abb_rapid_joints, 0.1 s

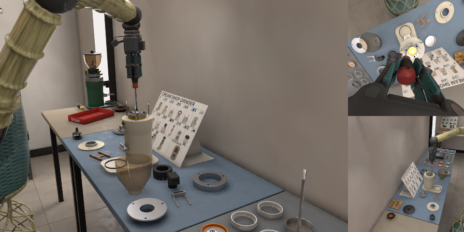R joints 154 32 48 106 -42 -81 85, 628 -130 417, 2 -2 -100, 58 81 0, 30. Torso joints 508. Base. Camera 151 -1365 594, 46 85 -27, 88 -48 -1
MoveAbsJ [153.7,31.9,48.1,105.6,-42.3,-81.4,85.4], vmax, fine, tool0;
g_MoveTo 30.4;
Set_torso [507.6];
Set_base [0.0,0.0,0.0];

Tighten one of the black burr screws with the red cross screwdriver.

MoveAbsJ [151.4,33.9,51.5,105.6,-44.1,-82.8,72.6], vmax, fine, tool0;
g_MoveTo 0.0;
